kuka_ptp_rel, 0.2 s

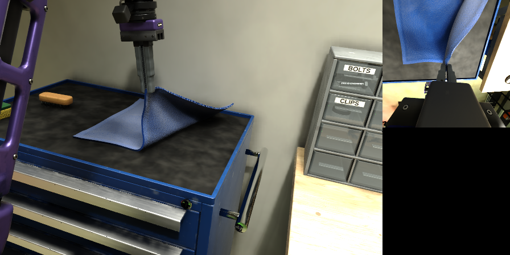R joints -6 20 4 78 -9 84 13, 520 46 1102, 0 -14 -99, -3 -99 14, 4. Torso joints 45. Camera -83 -247 1304, 88 27 -40, 33 -94 8

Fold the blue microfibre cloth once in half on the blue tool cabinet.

PTP_REL {A1 -4.95, A2 1.27, A3 1.24, A4 -1.04, A5 -2.13, A6 1.00, A7 5.88}
GRIP(0.6)
